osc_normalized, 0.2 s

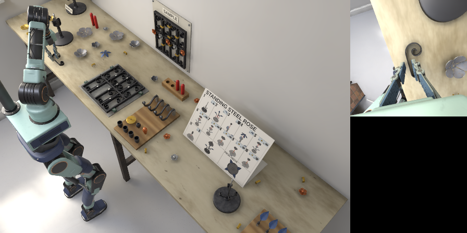R 318 489 42, 0 0 -100, 100 0 0, 22. Base. Camera -162 -1185 1468, 40 45 -80, 74 -67 0

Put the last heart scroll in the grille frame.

[-0.004, -0.003, -0.046, 0.000, 0.000, 0.000, 0.68, 0.000, 0.000, 0.000]
